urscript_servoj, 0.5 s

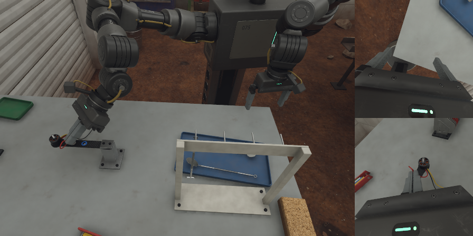R joints -40 116 39 94 -77 -33 172, 532 -705 93, 39 -69 -61, -87 -48 -1, 1. L joints 138 -15 -122 90 -42 46 -157, 449 -85 73, 0 0 -100, 0 -100 0, 110. Torso joints 515. Camera 937 -476 574, -67 12 -73, 15 99 2
servoj([-0.6965, 2.0176, 0.6802, 1.6459, -1.3510, -0.5754, 2.9990]) # right
rq_move(253) # right
servoj([2.4069, -0.2686, -2.1274, 1.5735, -0.7270, 0.7958, -2.7485]) # left
rq_move(0) # left
set_torso([0.515])

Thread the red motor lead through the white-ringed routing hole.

servoj([-0.6959, 2.0174, 0.6826, 1.6438, -1.3523, -0.5682, 2.9967]) # right
rq_move(195) # right
